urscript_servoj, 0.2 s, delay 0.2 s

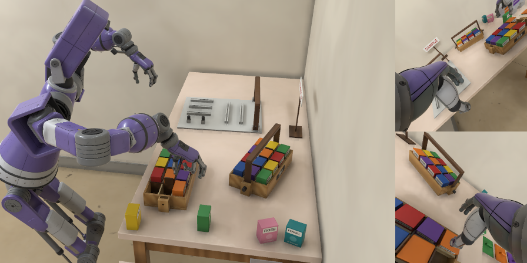R joints 137 53 -117 117 59 -68 84, 530 -204 131, -1 -1 -100, 98 -20 -1, 74, tips 15 3 124, 24 91 125, 6 92 125, -10 40 66. L joints 105 112 -64 131 105 -63 -2, 341 363 222, 0 0 -100, -92 39 0, 54, tips 15 -12 124, 24 -81 125, 6 -81 125, -10 -40 66. Torso joints 430. Base. Camera 521 -1425 1064, 3 85 -53, 100 -4 0
servoj([2.3949, 0.9195, -2.0471, 2.0471, 1.0333, -1.1909, 1.4643]) # right
rq_move(60) # right
set_thumb([0.015, 0.003, 0.124]) # right
set_index([0.024, 0.091, 0.125]) # right
set_middle([0.006, 0.092, 0.125]) # right
set_ring([-0.010, 0.040, 0.066]) # right
servoj([1.8340, 1.9537, -1.1120, 2.2843, 1.8320, -1.0920, -0.0332]) # left
rq_move(112) # left
set_thumb([0.015, -0.012, 0.124]) # left
set_index([0.024, -0.081, 0.125]) # left
set_middle([0.006, -0.081, 0.125]) # left
set_ring([-0.010, -0.040, 0.066]) # left
set_torso([0.430])
set_base([0.000, 0.000, 0.0000])

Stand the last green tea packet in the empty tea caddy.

servoj([2.3704, 1.0725, -2.0698, 1.8407, 1.0800, -1.0121, 1.1569]) # right
rq_move(59) # right
servoj([1.8343, 1.9531, -1.1101, 2.2840, 1.8317, -1.0937, -0.0322]) # left
set_middle([0.006, -0.082, 0.125]) # left
set_base([0.000, 0.000, -0.0001])
